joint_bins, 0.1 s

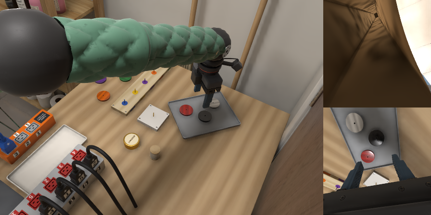R joints -56 140 35 85 122 -64 30, 879 -412 919, 0 0 -100, -9 -100 0, 64. L joints 7 35 -38 137 35 -115 58, 428 150 644, 0 0 -100, 0 -100 0, 110. Torso joints 569. Camera 492 -911 1573, 29 58 -76, 92 -39 5

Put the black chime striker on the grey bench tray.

done
